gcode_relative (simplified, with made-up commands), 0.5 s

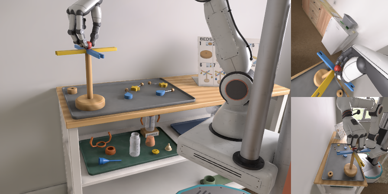R 609 266 278, -2 -1 -100, -6 100 -1, 21, tips 19 46 176, 34 89 178, 9 89 177, -14 57 89, -30 57 80. Camera -208 819 431, 62 -69 -36, -73 -68 4

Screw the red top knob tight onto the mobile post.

G91 G1 X1.0 Y-0.9 Z-0.5 A0.0 B-0.2 C-40.0 S6.7
M100 (ring) -0.8 1.7 -6.0
M100 (little) -1.2 1.6 -4.2
